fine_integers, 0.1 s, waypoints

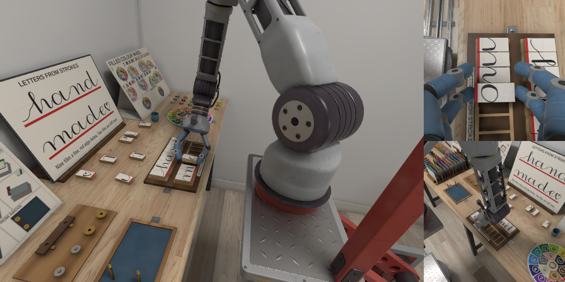R 540 -168 62, 4 56 -83, 100 2 6, 52, tips 18 -34 146, 18 34 147, -18 35 146, -18 -35 146. Base. Camera 399 419 521, 10 -84 -54, -98 -18 9
54000,-16818,6172,-18678,-19400,-6298,5246,1843,-3441,14645,1842,3405,14658,-1842,3458,14635,-1842,-3469,14635,0,0,0

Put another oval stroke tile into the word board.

54000,-16818,4372,-18793,-19401,-6094,5269,1843,-3463,14648,1842,3440,14637,-1842,3233,14657,-1842,-3123,14611,3,56,0
